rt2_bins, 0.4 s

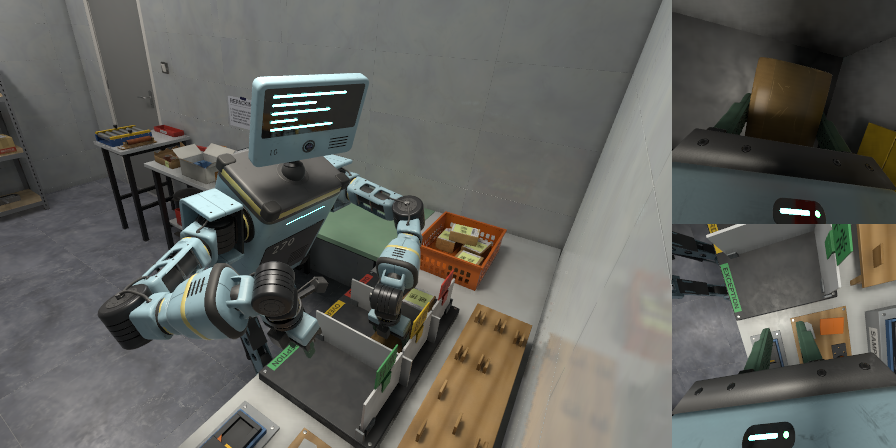R 465 -332 291, -2 34 -94, 100 7 0, 34. L 493 21 64, -3 34 -94, 100 7 0, 80. Base. Camera 852 -727 885, -54 69 -48, 77 64 4

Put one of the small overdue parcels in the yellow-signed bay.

0 128 128 128 128 128 128 176 128 128 127 129 127 128 44 128 128 128
